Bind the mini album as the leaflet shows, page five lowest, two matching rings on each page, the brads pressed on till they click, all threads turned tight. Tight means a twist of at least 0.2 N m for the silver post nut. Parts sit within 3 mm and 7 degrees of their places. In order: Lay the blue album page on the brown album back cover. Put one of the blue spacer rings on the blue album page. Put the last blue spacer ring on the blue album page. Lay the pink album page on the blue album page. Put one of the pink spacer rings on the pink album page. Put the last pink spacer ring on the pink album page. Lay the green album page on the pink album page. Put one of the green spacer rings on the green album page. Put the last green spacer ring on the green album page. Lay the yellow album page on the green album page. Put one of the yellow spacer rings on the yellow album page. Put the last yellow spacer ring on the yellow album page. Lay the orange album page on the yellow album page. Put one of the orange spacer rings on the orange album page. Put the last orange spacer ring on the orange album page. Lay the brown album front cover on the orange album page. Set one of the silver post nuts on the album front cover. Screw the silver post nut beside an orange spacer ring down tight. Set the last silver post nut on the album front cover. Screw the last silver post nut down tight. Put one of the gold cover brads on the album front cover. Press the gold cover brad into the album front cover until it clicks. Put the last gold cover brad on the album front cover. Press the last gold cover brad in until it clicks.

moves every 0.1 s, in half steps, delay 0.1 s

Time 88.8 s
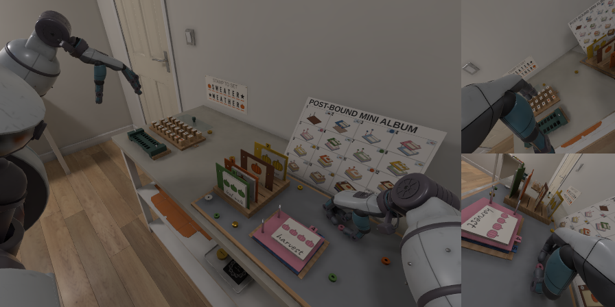C533 R578642362498600503453496588006t525539633i527577635m509554593e557591234 L396570460500600500424500436119t521514652i530370654m506370654e292589424

Rt499501500i500496501
Rt500503500i501495500
Rt500504500i501494500
Rt500504500i501494500
Rt500502498i500497498m500500499
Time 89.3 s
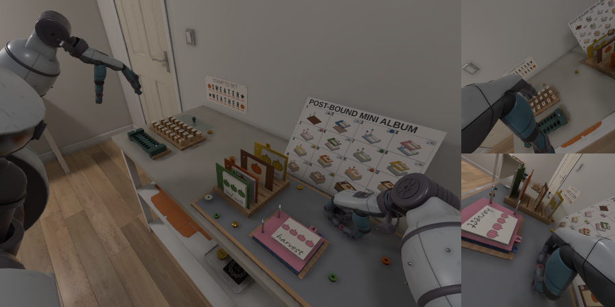C533 R578642362498600503453496588002t524540634i527572637m509554593e557591234 L396570460500600500424500436119t521514652i530370654m506370654e292589424

R500502500t501506496i501494495m500500496
Rt502509495i502492494
Rm500500496
Rt501511495i501490495m500500496
Rm500500496
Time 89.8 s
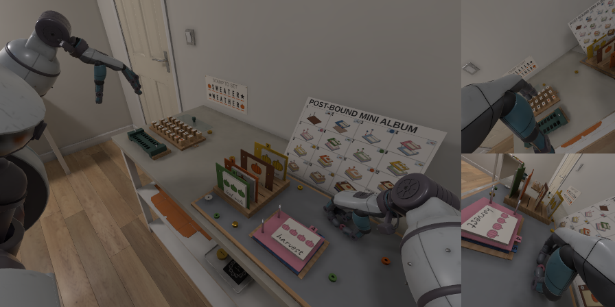C533 R578642362498600503453496588002t524540633i528571636m509554588e557591234 L396570460500600500424500436119t521514652i530370654m506370654e292589424

Ri501490495m500500496
hold
Rt502511496m500500496
R500498500
R500496500m500500496
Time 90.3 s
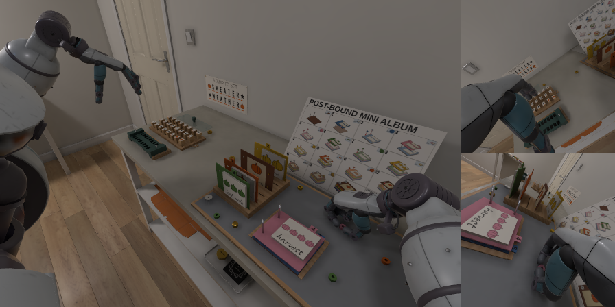C533 R578642362498600503453496588002t523540634i527571636m509554582e557591234 L396570460500600500424500436119t521514652i530370654m506370654e292589424

R500494500e502490501
R500492500t502511495m500501498
hold
hold
hold
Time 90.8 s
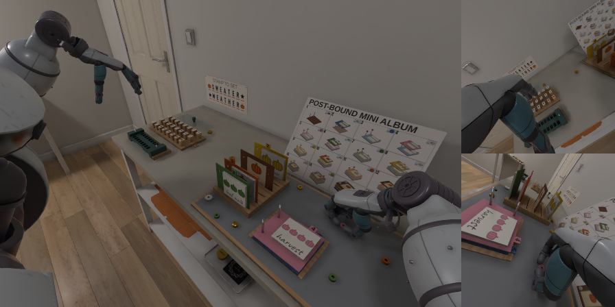C533 R578641362498600503453496588002t524541634i527571636m509555579e557590234 L396570460500600500424500436119t521514652i530370654m506370654e292589424

R496482500
R488462501
R472444505
R455438508
R442434511e503472497
R433434512e502470495
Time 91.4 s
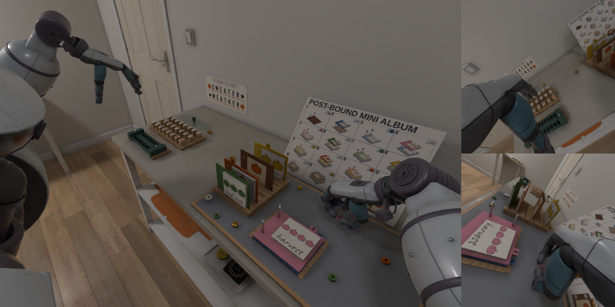C533 R571629364499600503453497588002t524541634i527571636m509555579e557585233 L396570460500600500424500436119t521514652i530370654m506370654e292589424

R421452515t502512494m500501500e502478496
R409472516
R405490516
R405496516
R414500516
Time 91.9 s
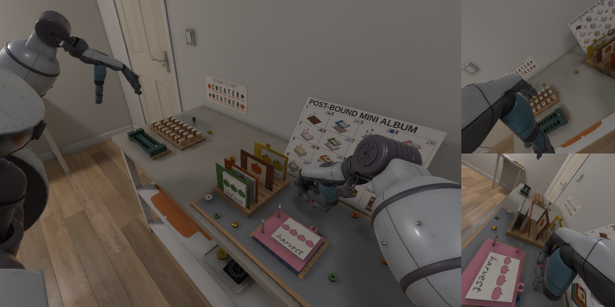C533 R549620368499600503453497588003t524541634i527571636m509556579e558582234 L396570460500600500424500436119t521514652i530370654m506370654e292589424

R424500512e502496510
R443500509e502492505
R462500507
R480500504
hold
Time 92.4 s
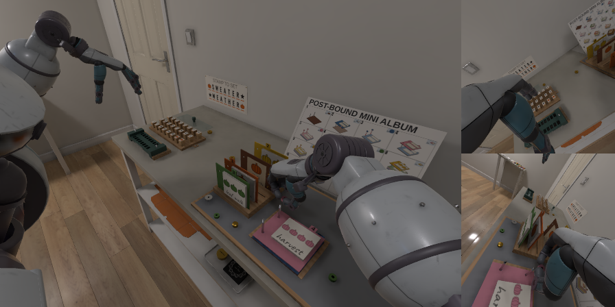C533 R534620370499600503453497588003t524541634i527571636m509556579e558581236 L396570460500600500424500436119t521514652i530370654m506370654e292589424

R500500500
hold
hold
R500504500
R498508499
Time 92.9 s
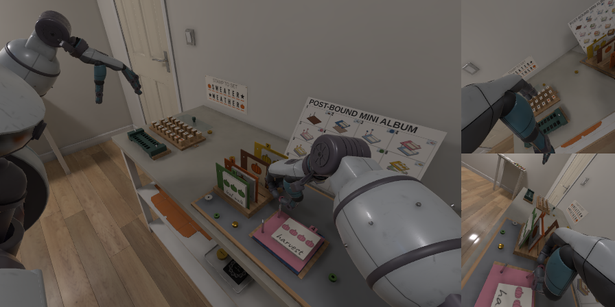C533 R533620370499600503453497588003t524541634i527571636m509556579e558582236 L396570460500600500424500436119t521514652i530370654m506370654e292589424

R496512498
R496510498
R498510499
R498510499
R498510499
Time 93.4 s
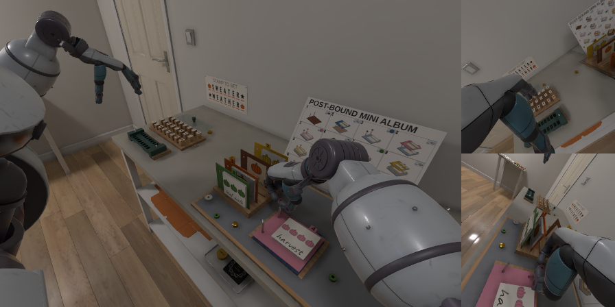C533 R533623370499600503453497588003t524541634i527571636m509556579e558583235 L396570460500600500424500436119t521514652i530370654m506370654e292589424

R498506499
R500504500
R500506500
R500508500
R500508500
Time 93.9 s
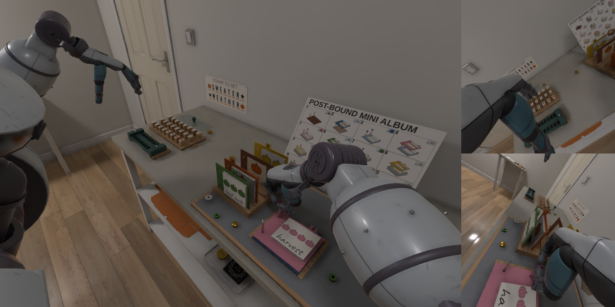C533 R532624370499600503453497588003t524541634i527571636m509556579e558583235 L396570460500600500424500436119t521514652i530370654m506370654e292589424

R501510498
R501510498
R500506500
hold
hold
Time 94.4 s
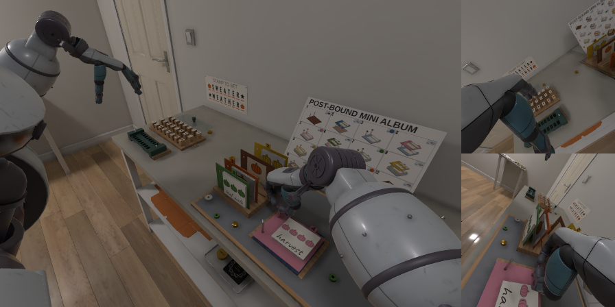C533 R532626370499600503453497588003t524541634i527571636m509556579e558584235 L396570460500600500424500436119t521514652i530370654m506370654e292589424

hold
R500514500
R500528500
R500540500
R500540500
R500536500e499508497
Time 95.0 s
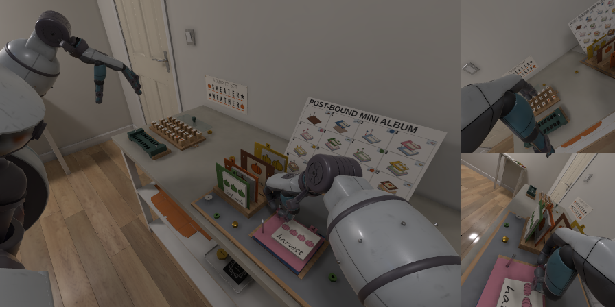C533 R532632370499600503453497588003t524541634i527571636m509556579e558587235 L396570460500600500424500436119t521514652i530370654m506370654e292589424

R500526500
R499524497
R499522497
R499520497
hold
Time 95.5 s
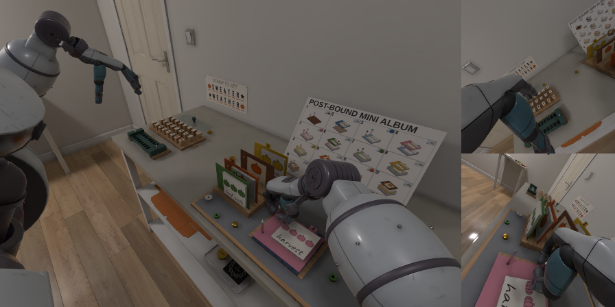C533 R533636370498600502453497588003t525540634i527571636m508557577e557588235 L396570460500600500424500436119t521514652i530370654m506370654e292589424

R502496501500500500500
hold
hold
hold
hold
